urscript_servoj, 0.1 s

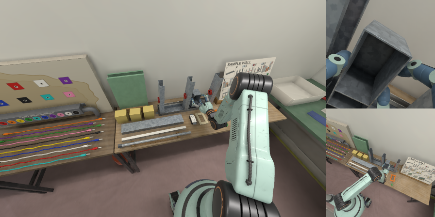R joints 30 60 109 -36 -81 96, 606 -201 127, 99 10 -9, 10 -100 0, 52, tips 0 -48 146, 20 17 144, -21 17 144. Torso joints 311. Base. Head -12 50. Camera 45 194 759, 63 -13 -77, -21 -98 0
servoj([0.5278, 1.0410, 1.9058, -0.6324, -1.4137, 1.6724])
rq_move(162)
set_thumb([0.000, -0.048, 0.146])
set_index([0.020, 0.017, 0.144])
set_middle([-0.021, 0.017, 0.144])
set_torso([0.311])
set_base([0.000, 0.000, 0.0000])
set_head([-0.2084, 0.8741])

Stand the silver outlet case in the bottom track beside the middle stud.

servoj([0.5237, 1.0438, 1.9166, -0.6085, -1.4307, 1.6600])
rq_move(190)
set_thumb([0.000, -0.011, 0.136])
set_index([0.021, -0.007, 0.138])
set_middle([-0.021, -0.007, 0.138])
set_base([0.000, 0.000, 0.0001])
